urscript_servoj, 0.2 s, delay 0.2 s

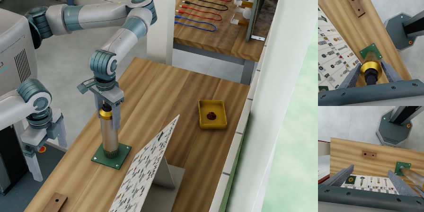R joints 119 51 -97 116 -67 96 -121, 503 -262 268, 0 0 -100, -12 99 0, 128. L joints 105 20 -91 108 -76 90 -19, 521 22 193, 0 0 -100, -96 28 0, 74. Torso joints 586. Base. Camera 1119 -796 1221, -32 65 -69, 89 46 2
servoj([2.0789, 0.8880, -1.6961, 2.0270, -1.1716, 1.6720, -2.1180]) # right
rq_move(1) # right
servoj([1.8309, 0.3531, -1.5890, 1.8791, -1.3178, 1.5665, -0.3355]) # left
rq_move(108) # left
set_torso([0.586])
set_base([0.000, 0.000, 0.0000])

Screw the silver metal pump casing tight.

rq_move(0) # right
servoj([1.9097, 0.3492, -1.6892, 1.8836, -1.2711, 1.4775, 0.6835]) # left
set_base([0.000, 0.000, -0.0003])
